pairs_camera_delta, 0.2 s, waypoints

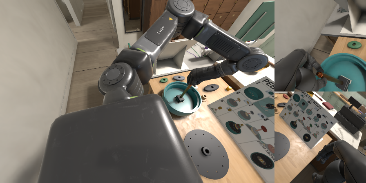R 426 387 103, -8 45 89, 82 -48 31, 30, tips 15 24 124, 24 69 125, 6 70 125, -10 40 66, -22 40 60. L 306 -45 514, 0 56 83, 94 27 -19, 4, tips 15 -34 124, 16 -60 126, 7 -45 64, -10 -43 56, -22 -42 51. Base. Head 75 56. Camera 604, 0 -55 -83

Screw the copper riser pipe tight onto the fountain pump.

R: position x=+0 y=+0 z=+0 thumb thumb_x=+0 thumb_y=-1 thumb_z=+0 index index_x=+0 index_y=+0 index_z=+0 ring ring_x=+0 ring_y=+0 ring_z=+0 little little_x=+0 little_y=+0 little_z=+0 | L: position x=+0 y=+1 z=+1 rotation rx=+0.0 ry=+0.0 rz=+0.0 grip=+1 thumb thumb_x=+0 thumb_y=+1 thumb_z=+0 index index_x=+0 index_y=-1 index_z=+0 middle middle_x=+0 middle_y=+0 middle_z=-1 ring ring_x=+0 ring_y=-1 ring_z=-1 little little_x=+0 little_y=+0 little_z=-1 | base forward=+0 left=+0 turn_left=+0.0
